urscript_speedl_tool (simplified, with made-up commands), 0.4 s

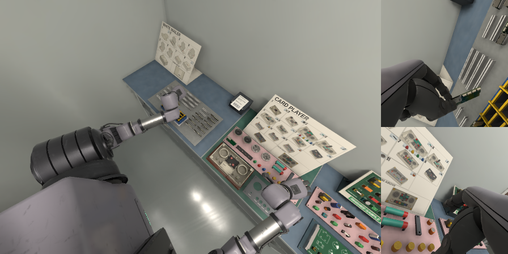R 488 730 31, 39 92 3, 89 -38 26, 96, tips 15 -12 123, 26 105 124, 5 106 125, -16 106 122, -40 102 103. L -90 707 546, -38 80 46, -76 1 -65, 0, tips 22 -37 125, 21 -52 125, 5 -36 73, -11 -33 67, -26 -32 63. Base. Camera 869, 0 90 43, 100 0 0

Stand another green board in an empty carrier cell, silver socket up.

right: speedl(in_tool([0.000, 0.000, 0.000, 0.00, 0.00, 0.00]), a=5)
right: rq_move(0)
right: set_thumb([0.000, 0.000, 0.000])
right: set_index([0.000, 0.000, 0.000])
right: set_middle([0.000, 0.000, 0.000])
right: set_ring([0.000, 0.000, 0.000])
right: set_little([0.000, 0.000, 0.000])
left: speedl(in_tool([-0.073, 0.091, 0.049, -0.01, -1.04, 0.07]), a=5)
left: rq_move(255)
left: set_thumb([0.000, 0.000, 0.000])
left: set_index([0.000, 0.000, 0.000])
left: set_middle([0.000, 0.000, 0.000])
left: set_ring([0.000, 0.000, 0.000])
left: set_little([0.000, 0.000, 0.000])
set_base([0.000, 0.000, 0.000])
